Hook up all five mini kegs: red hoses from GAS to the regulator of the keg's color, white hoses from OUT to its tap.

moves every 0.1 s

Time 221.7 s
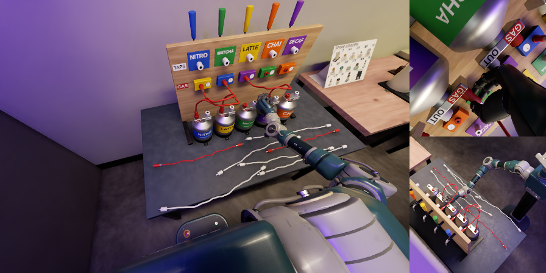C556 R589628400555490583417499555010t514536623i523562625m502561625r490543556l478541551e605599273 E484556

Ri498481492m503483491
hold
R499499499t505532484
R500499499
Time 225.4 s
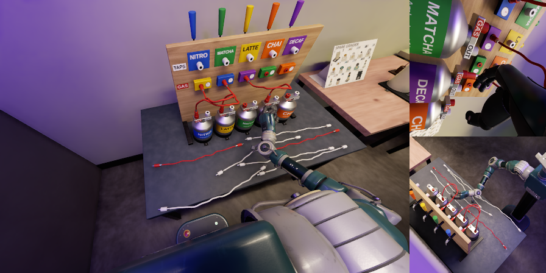C556 R588635374575513565448451570046t515516624i524578625m507577625r490540566l478539560e604606258 E484556

R438509490499508524500e461541499
R439508489496506523500e462536499
R440508487492504522500e464529499
R442508484490502521500e467524500
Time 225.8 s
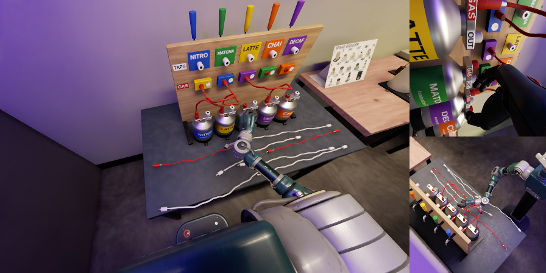C556 R562640369571544556473444578046t515516624i524578625m507577625r490540566l478539560e587622257 E484556

R443509482487500519500e470519500
R444510480485498518500e472516500
R445510478483496518500e475513501
R446511477481494517500e478511502
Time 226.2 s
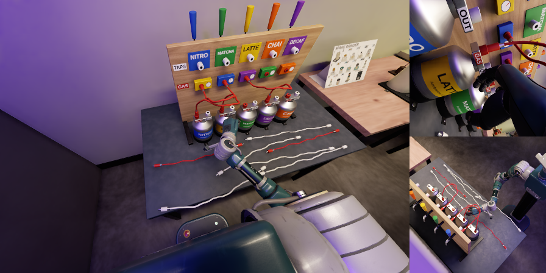C556 R537646360552573544484458589046t515517624i524578625m507577625r490540566l478539560e575630257 E484556

R448511476480492516500e480508504
R449511475479491516500e481507505
R451512475480490515500e482506506
R453511476481490513500
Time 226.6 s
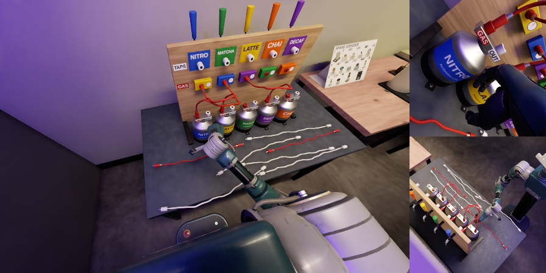C556 R514652349528593524478482596046t515517624i524578625m507577625r490540566l478539560e566633260 E484556

R456511476484491510500
R459511477488493508500
R466510479492495505500
R473508483496497503500
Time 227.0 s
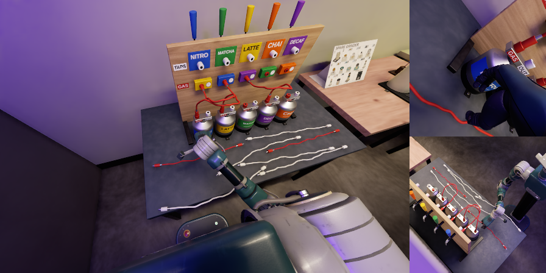C556 R497657340517598511469495595046t515517624i524578625m507577625r490540566l478539560e557636260 E484556

R480506487498499501500
R485504490
R492502495
hold
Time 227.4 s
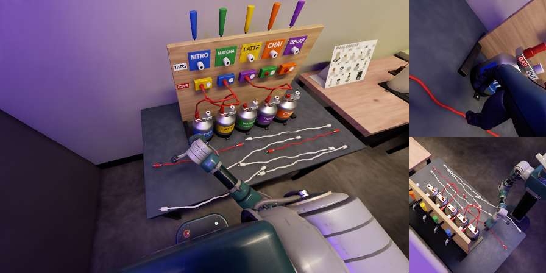C556 R492659337516598509469496595046t515517624i524578625m507577625r490540566l478539560e553637258 E484556

R500500499
hold
hold
B500495500
B500486500
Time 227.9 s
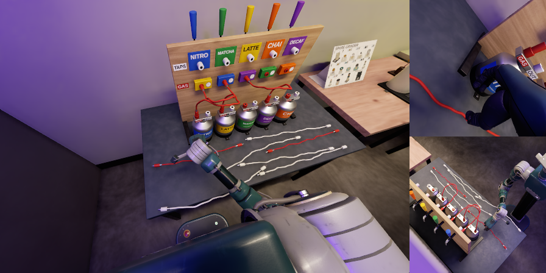C556 R492659337517598510469496595046t515517624i524578625m507577625r490540566l478539560e553637258 E484556

B500476500
B500467500
B500459500
B500453500
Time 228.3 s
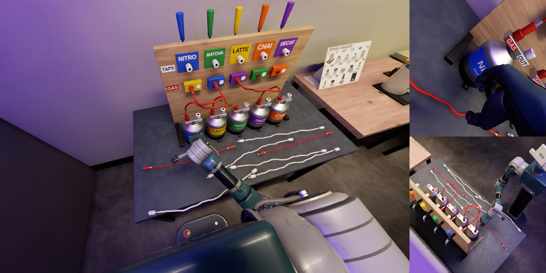C556 R492659337517598510469496595046t515517624i524578625m507577625r490540566l478539560e551637258 E484556

B501450501
B501448501
B500448500
B500449500
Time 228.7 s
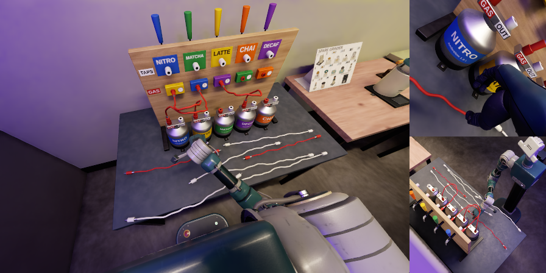C556 R492659337516598509469496595046t515517624i524578625m507577625r490540566l478539560e553637258 E484556

B500452500
B500457500
B500464500
B501472501
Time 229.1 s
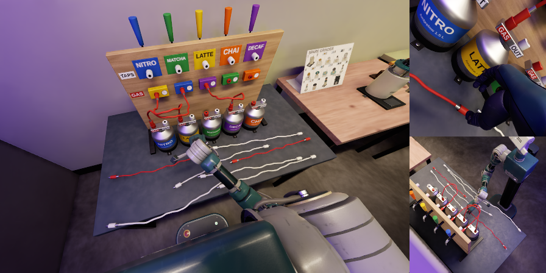C556 R491659337516598509469496595046t515517624i524578625m507577625r490540566l478539560e550637258 E484556

B501481500
B500491500
hold
hold
